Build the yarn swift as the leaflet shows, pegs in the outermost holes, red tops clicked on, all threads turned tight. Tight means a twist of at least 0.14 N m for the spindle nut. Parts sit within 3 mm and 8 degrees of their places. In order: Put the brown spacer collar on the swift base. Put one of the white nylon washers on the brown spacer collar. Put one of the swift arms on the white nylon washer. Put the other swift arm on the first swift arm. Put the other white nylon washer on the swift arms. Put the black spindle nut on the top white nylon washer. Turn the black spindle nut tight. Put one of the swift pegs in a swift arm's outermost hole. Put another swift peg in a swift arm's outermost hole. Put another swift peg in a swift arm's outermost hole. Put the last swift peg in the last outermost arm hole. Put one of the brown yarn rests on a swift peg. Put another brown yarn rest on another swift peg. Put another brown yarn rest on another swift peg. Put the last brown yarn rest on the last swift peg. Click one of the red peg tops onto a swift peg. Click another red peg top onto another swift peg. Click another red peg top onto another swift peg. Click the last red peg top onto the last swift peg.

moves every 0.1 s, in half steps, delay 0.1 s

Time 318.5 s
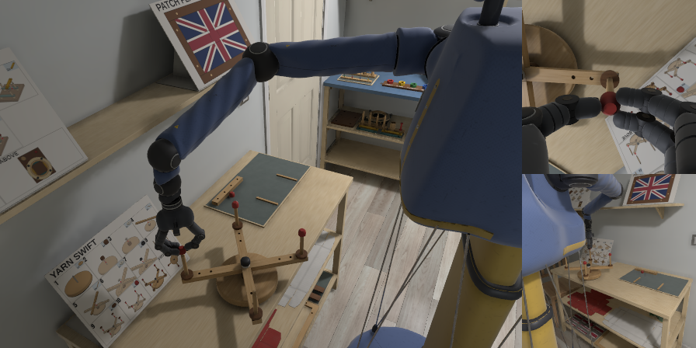C535 R427723468499600497402499480014t500480659i515517660m485516660e498599545

R502508499
R504506498
R503504497
R503502497
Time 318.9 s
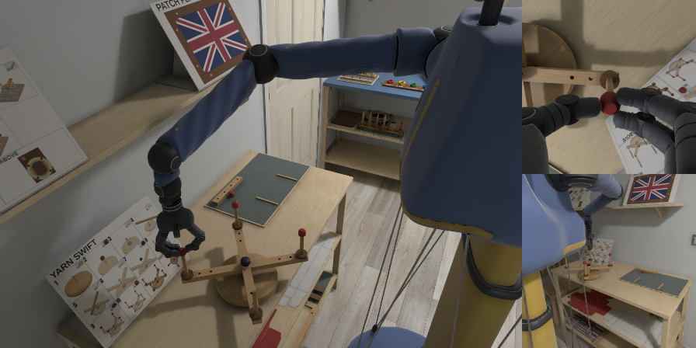C535 R427724468499600497402499480014t500480659i515517660m485516660e498600545

hold
R502498499
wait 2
R499506498501500497500t500503499i500496498m500498500
R495512498502500495500t500508496i500492495m500494498
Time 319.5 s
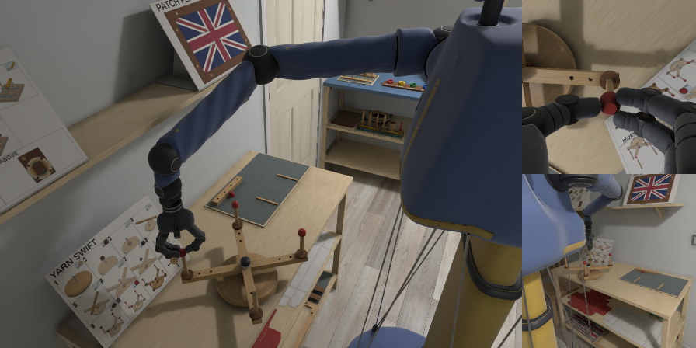C535 R427725468500600497402500480014t500480659i515517660m485516660e498601544

R491518495501500493500t500513493i500487493m500490496
R489520494503500492500t500515492i500486492m500488494
R489522496503500492500t500516492i500485492m500487494e500520439
R496520495502500495500e501518452
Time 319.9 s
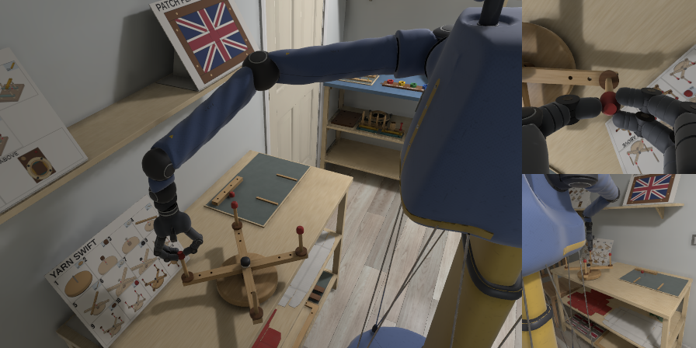C535 R425729467505600499402505480013t500480658i515517660m485515660e497604534

R499518498501500497500
R503520501
R503522501
R504522500
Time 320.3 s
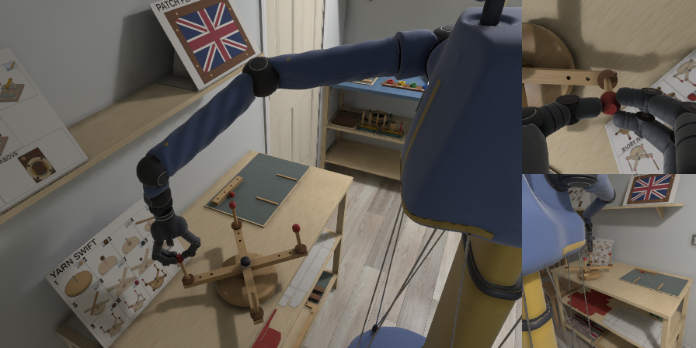C535 R424732467507600499402507481013t500481658i515517660m485516661e497606531

R506522499t500516491i500485493m500486492
R506524499
hold
hold
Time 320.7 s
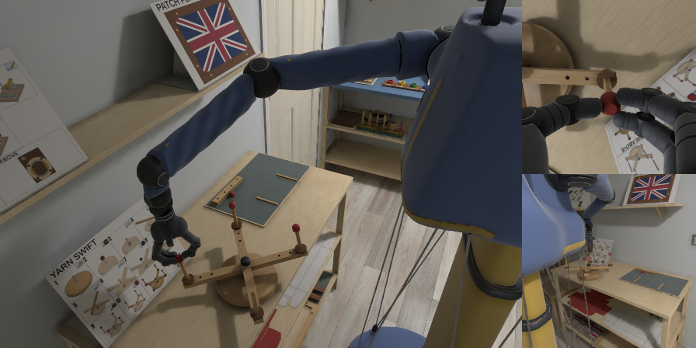C535 R424732467507600499402507480014t500480657i515517659m485515660e497606531

hold
hold
R508502499
R508488499
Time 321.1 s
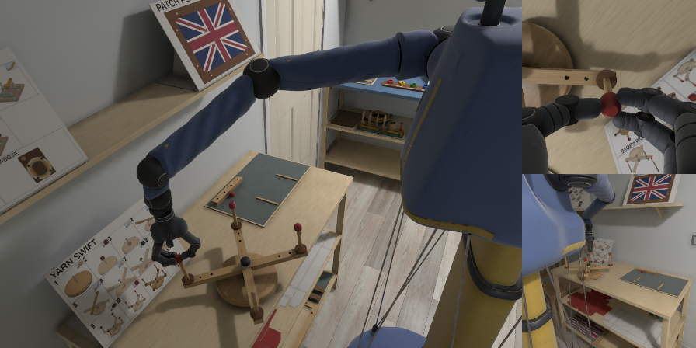C535 R424732467507600499402507481014t500480657i515518660m485515659e497606531

R513478501500500504500
R518472501498500510500
R518470505499500512500
R516476502497500508500t500512494i500488494m500489495
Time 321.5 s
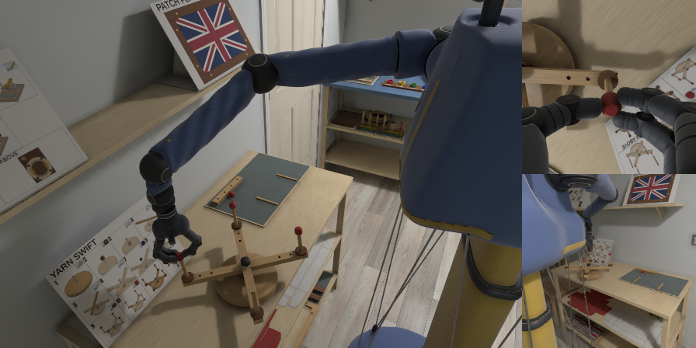C535 R426727468502600498402501480013t500481658i515518661m485515660e497602541

R511486500t500504498i500496498m500496498
Rt500499500i500501500m500501500
R500498496500500500500t500498500i500502500m500502500
Rt500496500i500504500m500504500
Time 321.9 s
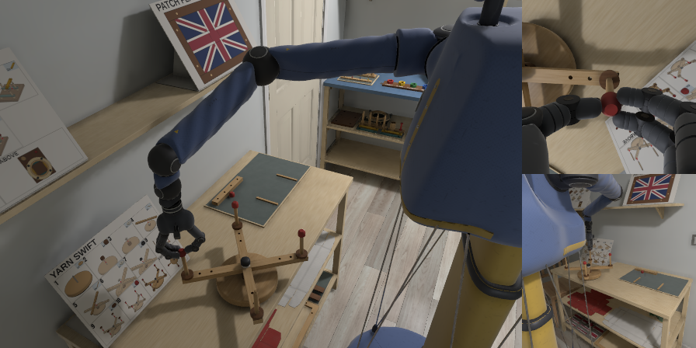C535 R427726468500600497402500481015t500480658i515518661m485516660e498601544

Rt500495500i500505500m500505500
Ri500504499m500506499
Rt500499500i500502499
Ri500500499m500502500
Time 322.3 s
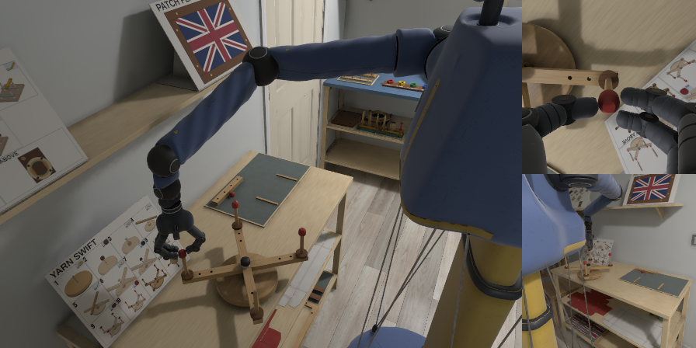C535 R427726468500600497402499481025t500475658i515523661m485522660e498601544

hold
hold
Rt500500501
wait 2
R504478498e499486494
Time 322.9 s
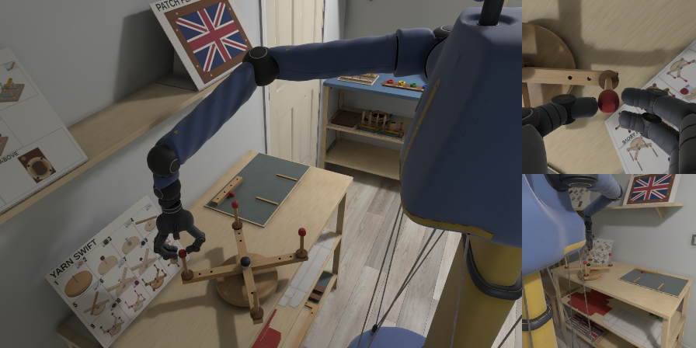C535 R427726468500600497402499481024t500476659i515523660m485523660e498601544

R504456498
R504428498
R513414501t500496500i500504500m500504500
R530400513500494500500e504436535
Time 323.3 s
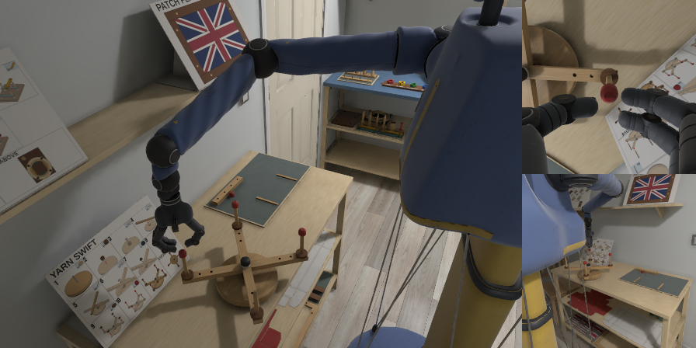C535 R428711468499600497402499480027t500474659i515524660m485524660e498592547

R552406534502488499500t500496500m500504500e510424559
R561434565502484499500e517418578
R561472595501480497500e524442594
R553510612501478497500e527478602
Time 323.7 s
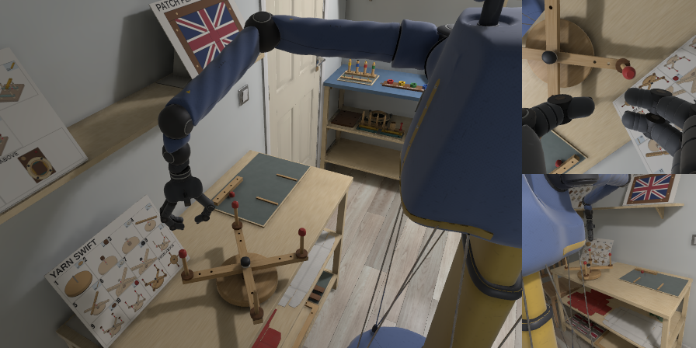C535 R439699480499600498405498470033t500472659i515527660m485527660e502576563

R546534615501476497500e529500601
R539548614501474497500e527514593
R535554609501474497500
R531558606499472498500
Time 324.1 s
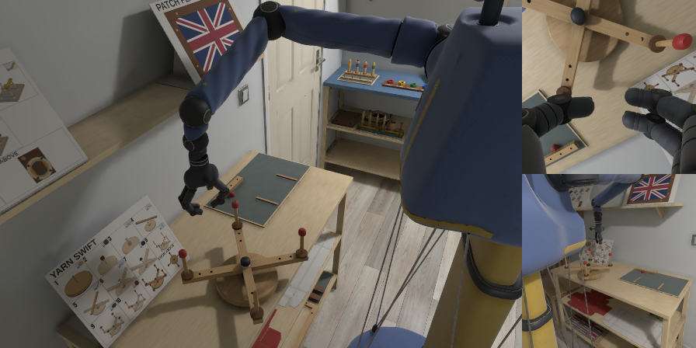C535 R447709504500600499412499453033t500472659i515527660m485527660e508578584

R526560604500472500500
R525562607502472499500
R522564606502470499500
R520564605500470500500
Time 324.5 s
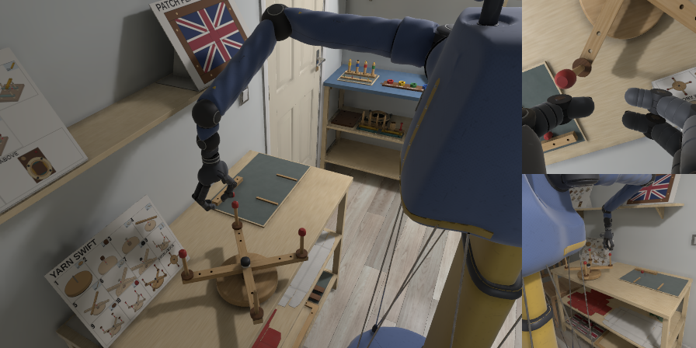C535 R452722527500600499424499435033t500472659i515527660m485527660e515583599

R518564606501470502500e531526556
R514564607501470502500e530524548
R513562605501472502500e528524544
R512564606500472500500
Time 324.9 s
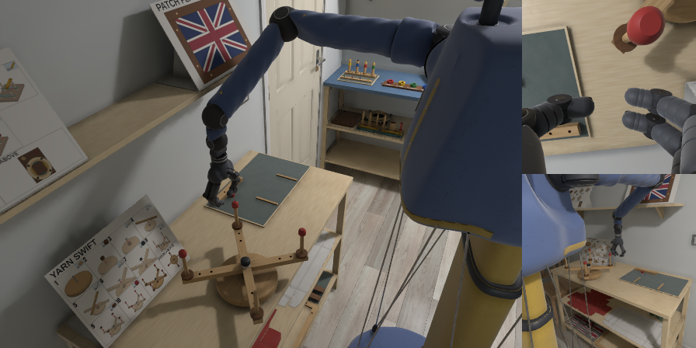C535 R455738552500600499441499419033t500472659i515527660m485527660e522588610

R510562609503474501500e531542545
R509560610503476501500e540564552
R504556609501476502500e541562550
R500554616500478500500
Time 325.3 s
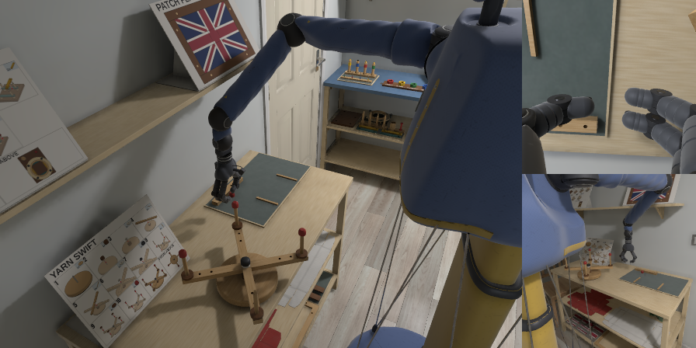C535 R456749573500600499455500411033t500472659i515527660m485527660e530598621

R496546611501480502500e528542529
R491534600501484502500e529544527
R490522583503488501500e521534517
R490508557503494501500
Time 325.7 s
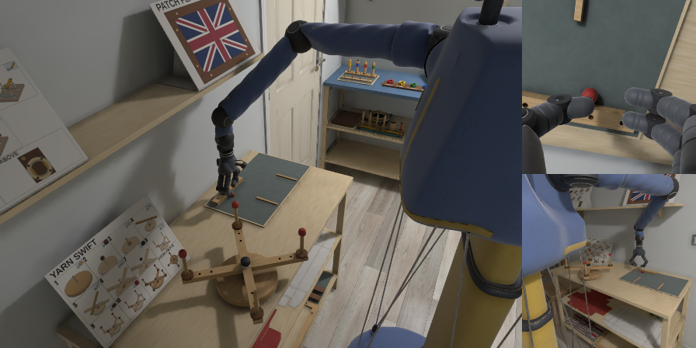C535 R454758596500600500467500406033t500472659i515527660m485527660e536605626

R492500536501496502500
R496498517
hold
hold
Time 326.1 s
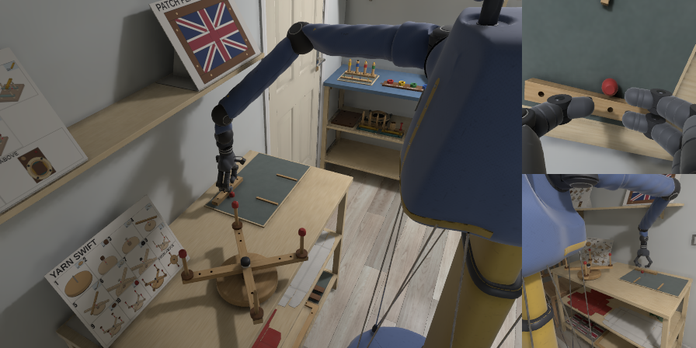C535 R454758599500600499468499405033t500472659i515527660m485527660e537605628

hold
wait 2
R502496495
hold
hold
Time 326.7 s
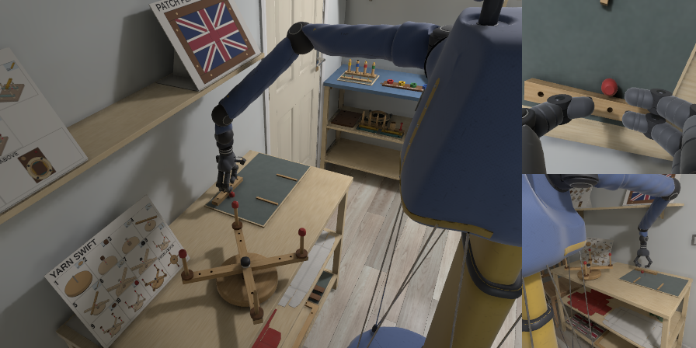C535 R454758599500600500468500405033t500472659i515527660m485527660e537605627

R501496497
hold
R502500499
R505516498
R510536498
R509544496
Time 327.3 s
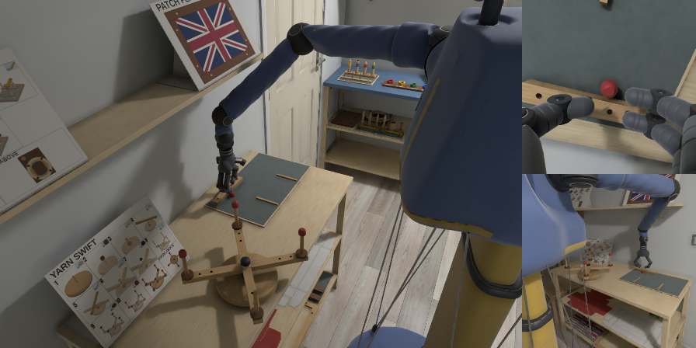C535 R455764599500600500468500405033t500472659i515527660m485527660e537608627

R504538498
R501526497
R502516499
R502508499
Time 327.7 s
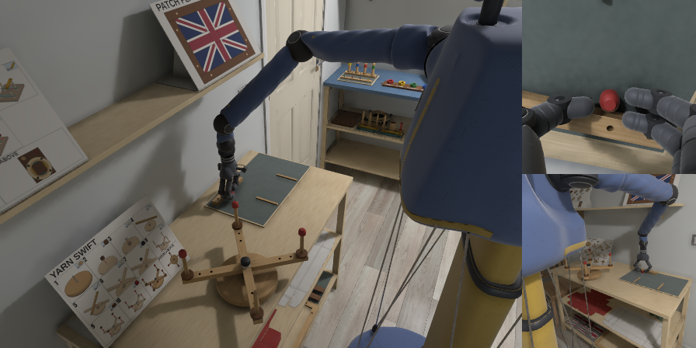C535 R455769599500600499468499405032t500472659i515527660m485526659e536612625

R502508499t500507500i500495500m500497501
Rm500490501
Ri500495500
R500498500t500503500i500495500m500495501
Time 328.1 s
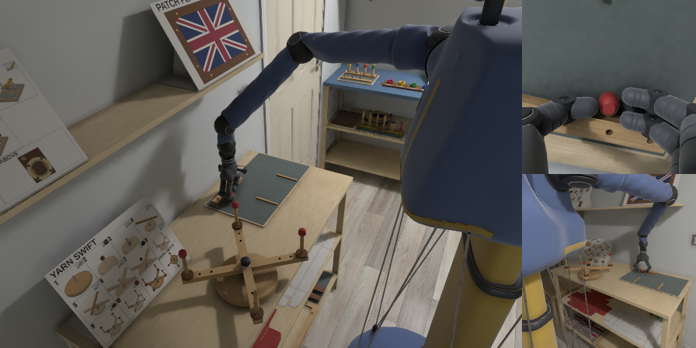C535 R455770599499600500468499405021t500478659i515523660m485521660e536614625

Rt500502500i500495500m500496500
Ri500495500
Rt500503500
Rt500503497i500497498m500495497
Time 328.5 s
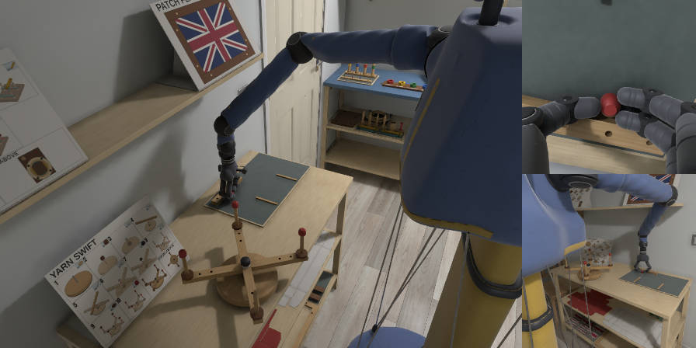C535 R455770599500600500468500405016t500480659i515517660m485519661e536613625

Rt500506496i500495497m500493496
Rm500492496
Ri500495498m500492497
hold
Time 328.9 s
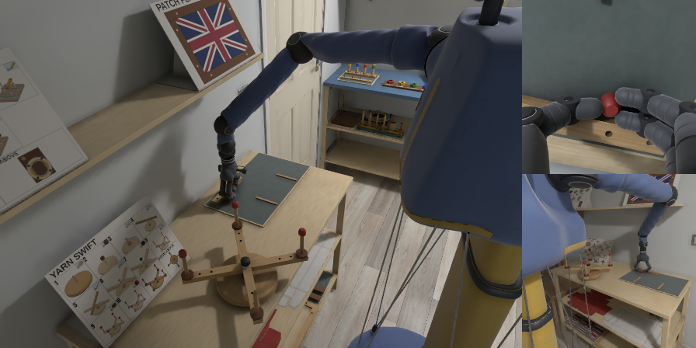C535 R455770599500600500468500405013t500481657i515516659m485518660e536613625

Rt500504499i500496499
Rt500503499i500497499m500494497
R502488499t500502499i500498499e492496492
R502480499m500495498
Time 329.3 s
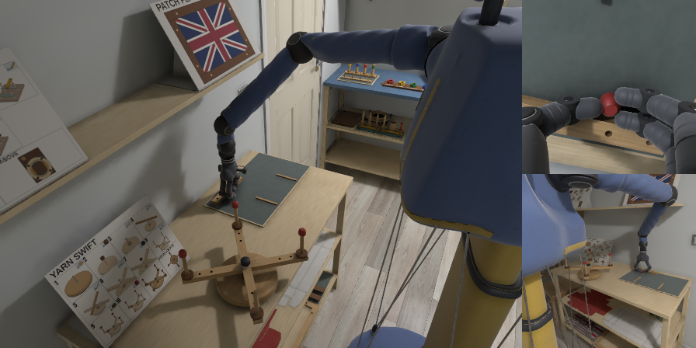C535 R455769599500600500468500405013t500481658i515515659m485518661e536613625

R502466499t500501499i500499499
R509456496t500501500m500496498
R525442482t500500501i500501500m500497498
R546436465
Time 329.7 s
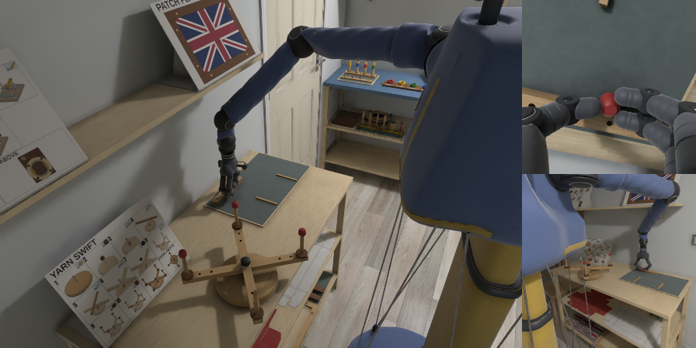C535 R458760597499600500468500405014t500480659i515516659m485517660e538607629

R554428439t500501500e516456521
R552422418t500502499i500499500m500497499
R545422402
R538426398
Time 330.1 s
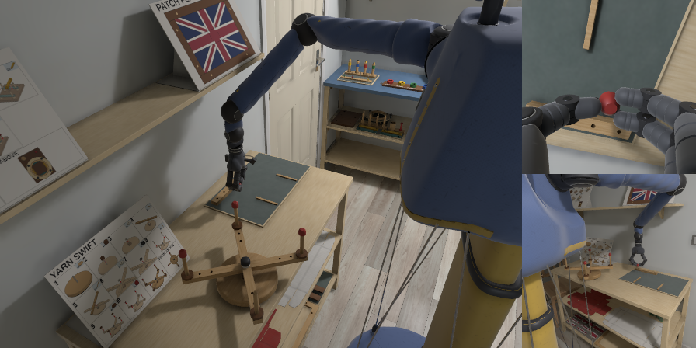C535 R467746583498600500468500405014t500480659i515516659m485516660e542597633

R534430393t500502499e479468481
R533432392e473466473
R533434390501500497500
R530436389t500501500
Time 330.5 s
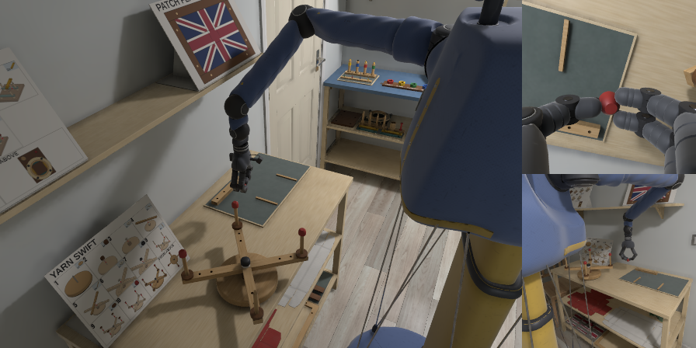C535 R475730558499600501468500405013t500480659i515516660m485516660e537589629

R526438386e462478458
R526442384e457476451
R524442380m500498500e457476447
R523446383e455480441
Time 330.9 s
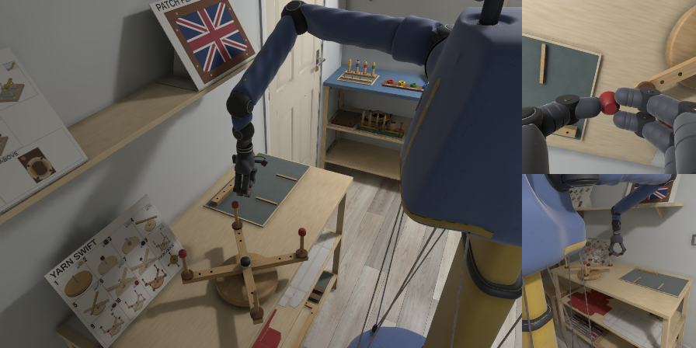C535 R479720538499600500468500405014t500480659i515516660m485516660e529584619

R522450381e452484436
R519448378m500499499e451480428
R521458377e451488423
R520458376e451488419
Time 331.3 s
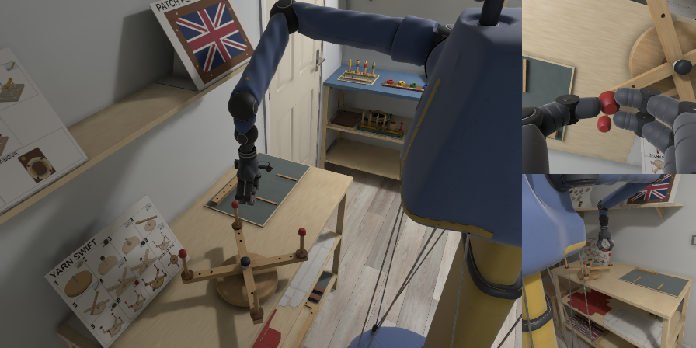C535 R483709510499600500468500405014t500480659i515516660m485516661e519579604

R517460375e453488412
R517468375e454494409
R514470372e457494401
R512478373e458476389
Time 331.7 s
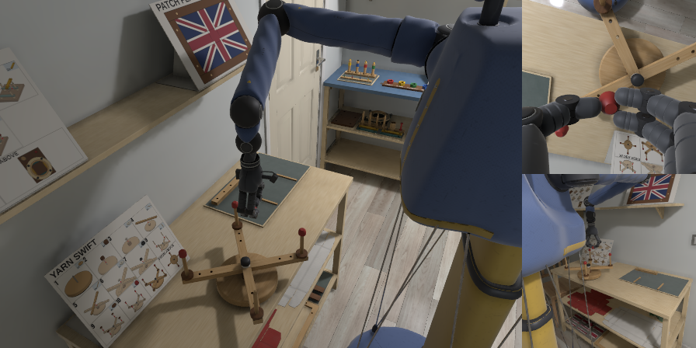C535 R486704488500600500468500405014t500480659i515516660m485516660e508577584

R509484372e462464379
R509490376e469478385
R506500375e473504389
R503510372
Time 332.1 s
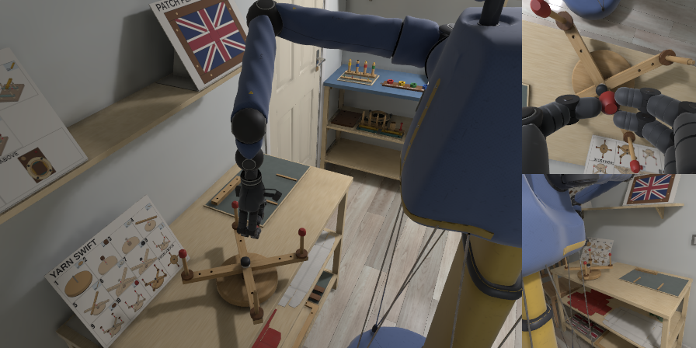C535 R487702461500600501468501405014t500480659i515516660m485516660e501572558

R500524376
R497536379
R495542398e490540402
R493542420
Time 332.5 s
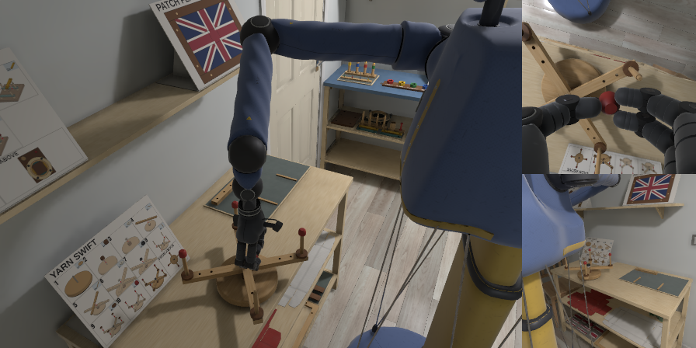C535 R486710435501600501468501405014t500480659i515516660m485516660e497580535

R494536446
R496526467
R498512486
R501502497
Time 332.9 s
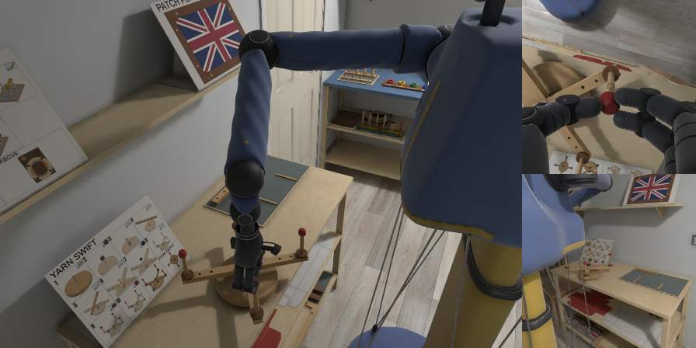C535 R485715429501600500468501405014t500480659i515516660m485516660e497585526

hold
hold
hold
hold
hold
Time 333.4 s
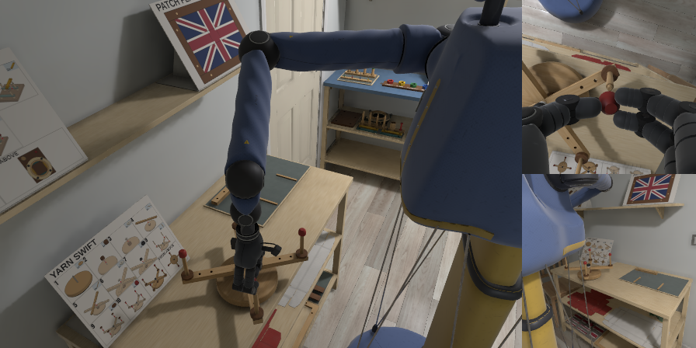C535 R485715429500600500468500405014t500480659i515516660m485516660e497585527

R503498501
hold
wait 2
R509512500488500512500
R517524499477500521500
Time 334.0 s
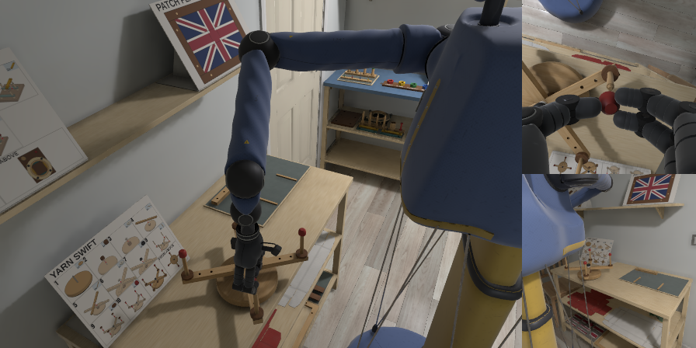C535 R485716429497600497468497405014t500480659i515516660m485516660e497586529

R519524503481500517500
R512516501492500506500
R504510498
R501508497
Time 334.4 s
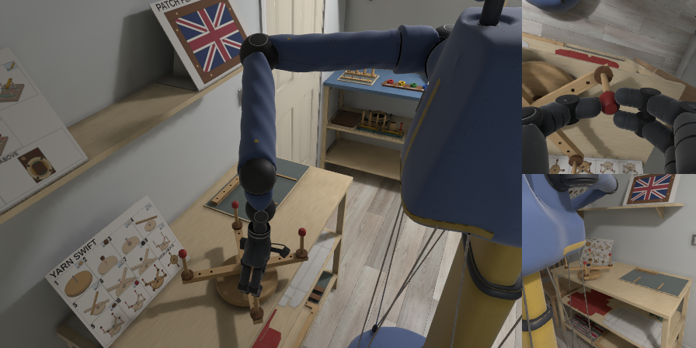C535 R487720429490599489469486406014t500480659i515516660m485516660e497590536

R501504497
hold
hold
R502498499
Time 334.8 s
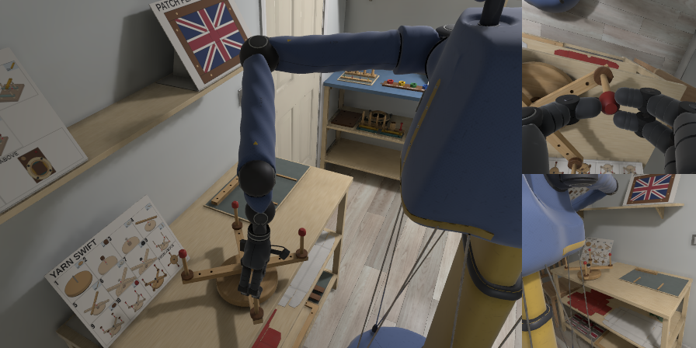C535 R487721429490599489469486406014t500480659i515516660m485516660e497591537

hold
R501502497
R499504498
R499508498e499502498
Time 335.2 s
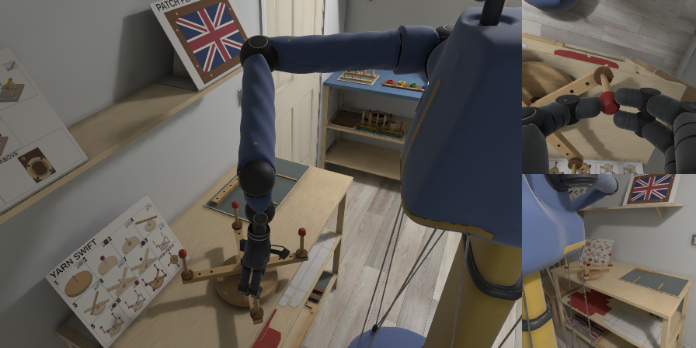C535 R487721429490599489469486406014t500480659i515516660m485516660e497591536

R497508499
R499508498
R504508498
R504506498
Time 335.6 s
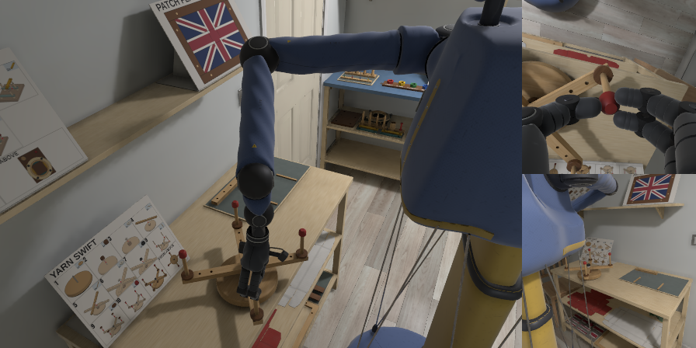C535 R486724428490599489469486406013t500480659i515516660m485516660e497592536

R502504499
hold
hold
R502498499
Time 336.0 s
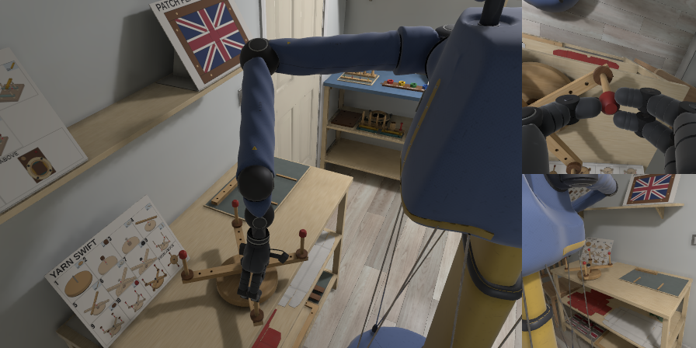C535 R486724429490599489469486406013t500480659i515516660m485516660e497593536

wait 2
R502492499
R503484501
R502478499
R504474498
R504470498
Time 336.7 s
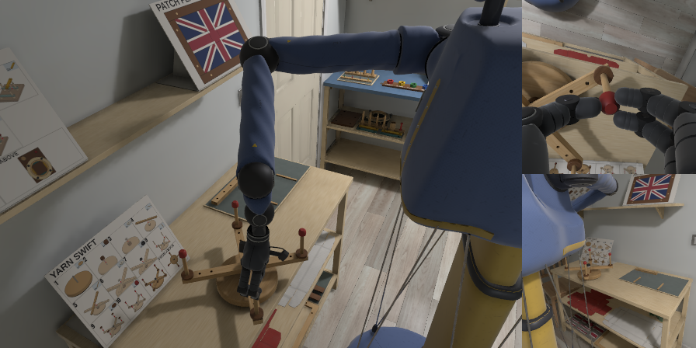C535 R486720429490599489469486406013t500480659i515516660m485516660e497590536

R502468499502500499500
R493474499513500490500
R488480499522500481500e500474430
R491488495519500483500
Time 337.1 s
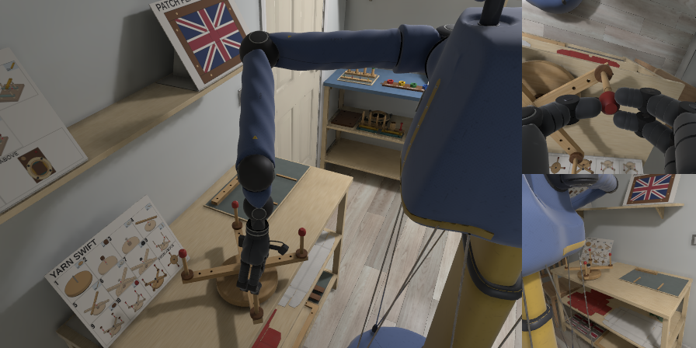C535 R486716429495600494468492405014t500480659i515516660m485516660e497586530

hold
hold
hold
hold
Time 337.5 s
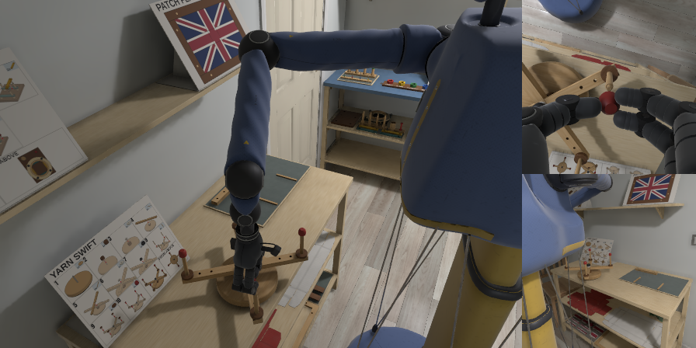C535 R485715429500600500468500405014t500480659i515516660m485516660e497585527

hold
R511510500488500512500
R519522498477500521500
R519522503481500517500
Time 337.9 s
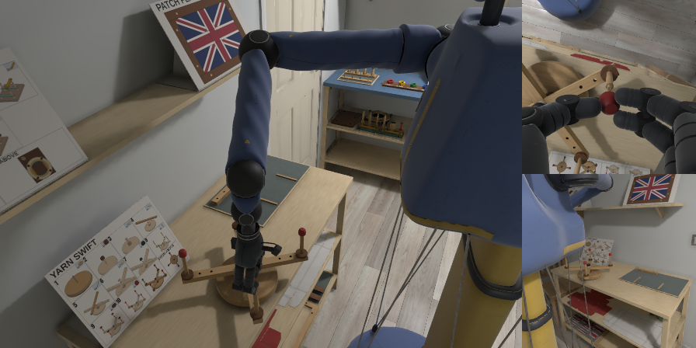C535 R486717429493599492468491406014t500480659i515516660m485516660e497587534

R512514501
R504510498496500502500
R500508496
R501504497
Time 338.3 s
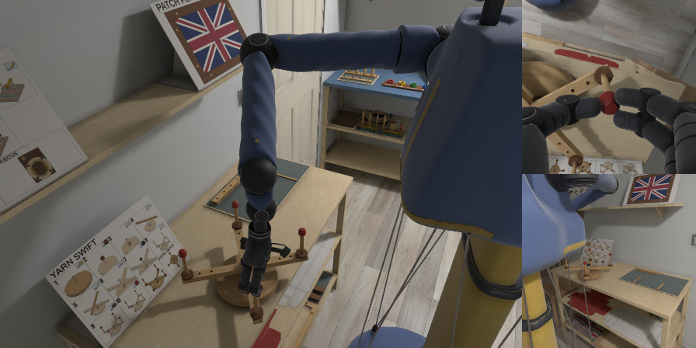C535 R487720429490599488469486406014t500480659i515516660m485516660e497590537

hold
hold
hold
R500502500
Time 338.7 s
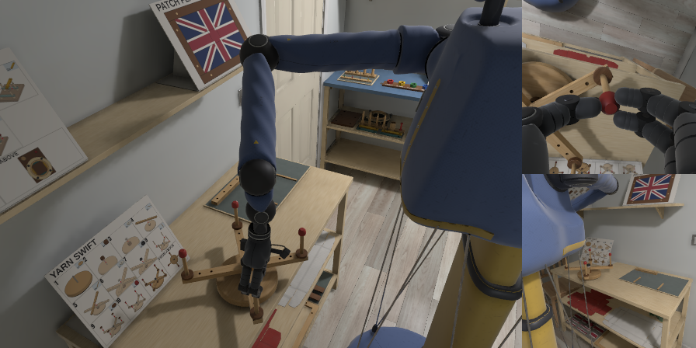C535 R487720429490599488469485406014t500480659i515516660m485516660e497590537

R497506499
R497508499
R499508498
R502508499
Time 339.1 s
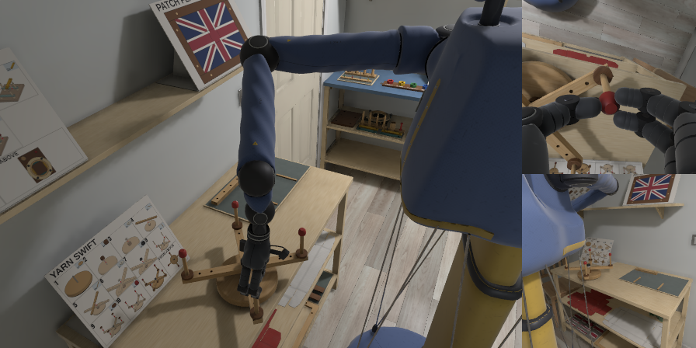C535 R486722429490599488469485406014t500480659i515516660m485516660e497592537

R502508499
R502506499
R504504498
hold
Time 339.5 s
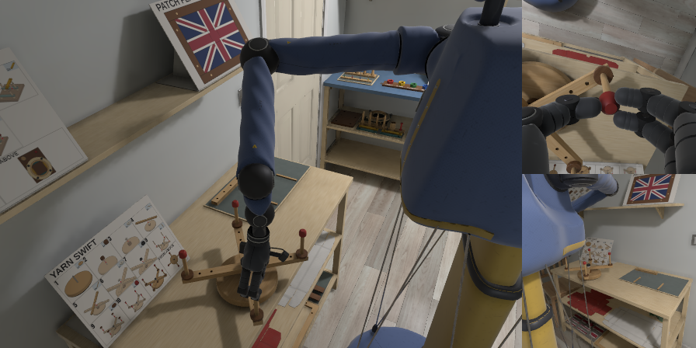C535 R486724429490599488469485406014t500480659i515516660m485516660e497593537

hold
hold
R502490499
R502484499
R502478499e500482500
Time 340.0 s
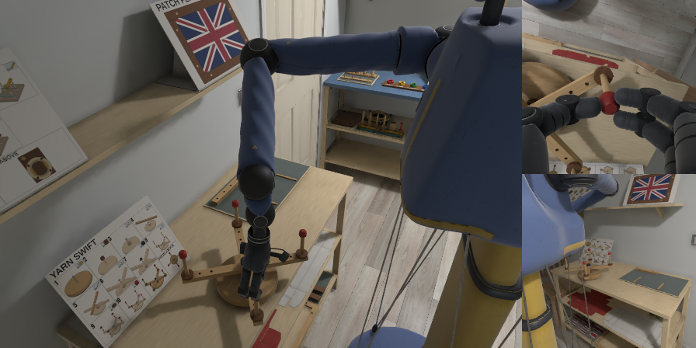C535 R486723429490599488469485406014t500480659i515516660m485516660e497592537

R502476499
R504470498
R501468497504500498500
R493472499515500489500
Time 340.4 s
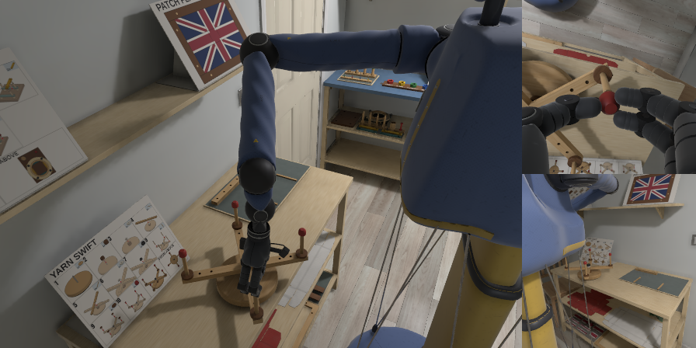C535 R487717429490599489469486406014t500480659i515516660m485516660e497587537

R488482497524500481500
R491492495519500483500
R498496495
hold
